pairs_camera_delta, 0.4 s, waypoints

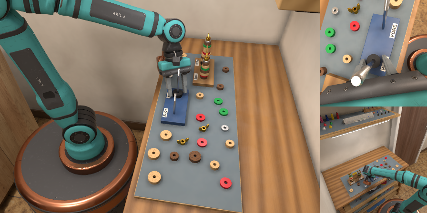R 66 -58 1002, 13 93 36, -95 22 -22, 48. Camera 712, 0 -71 -71

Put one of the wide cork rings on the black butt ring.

position x=-3 y=-60 z=-74 rotation rx=+0.1 ry=-1.7 rz=-1.9
